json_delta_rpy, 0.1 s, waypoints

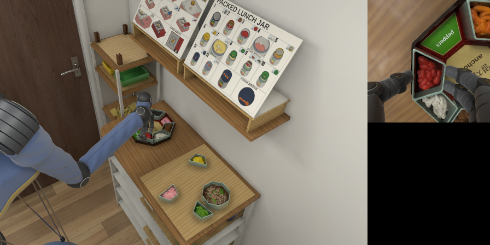R 781 -213 55, 0 0 -100, 96 27 0, 54, tips 0 -39 176, 15 37 178, -15 37 178. Base. Camera -258 -966 1369, 65 32 -69, 48 -88 4

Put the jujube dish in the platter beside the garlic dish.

{"arm": {"position": {"x": -0.5, "y": 0.1, "z": -9.4}, "rotation": {"roll": 0.0, "pitch": -0.4, "yaw": -0.6}, "grip": 0.26, "thumb": {"thumb_x": 0.0, "thumb_y": 16.1, "thumb_z": -4.0}, "index": {"index_x": 0.0, "index_y": -14.8, "index_z": -3.0}, "middle": {"middle_x": 0.0, "middle_y": -14.8, "middle_z": -3.1}}, "base": {"forward": 0.1, "left": 0.0, "turn_left": 0.0}}
